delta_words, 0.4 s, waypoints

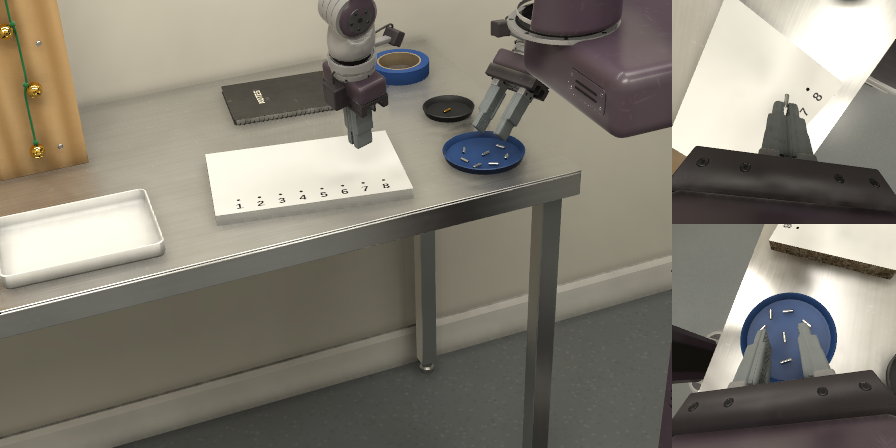R 203 808 1582, -53 69 -50, -68 1 73, 34. L -8 762 1486, 4 98 21, 57 15 -81, 4. Camera 855, -3 52 85, 100 6 0

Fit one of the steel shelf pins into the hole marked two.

R right 0 tipaway 0 L left 101 up 9 near 26 tipnear 19 ccw 7 tipleft 20 open 1
